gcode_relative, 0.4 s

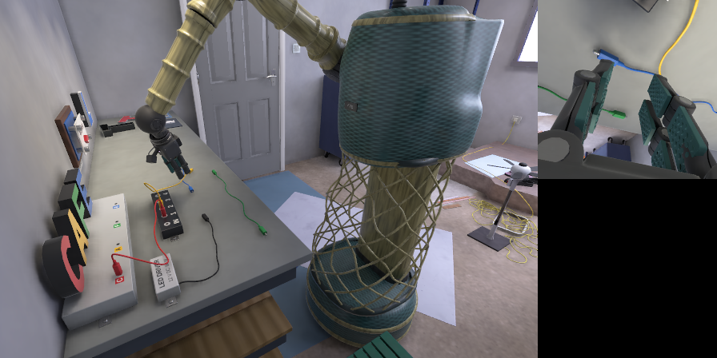R 779 -237 102, -26 -32 -91, 37 -90 21, 40. Base. Camera 865 716 516, -38 -80 -46, -90 44 -2

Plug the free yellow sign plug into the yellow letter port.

G91 G1 X-18.5 Y-68.4 Z-4.5 A-7.9 B21.2 C7.9 S39.9
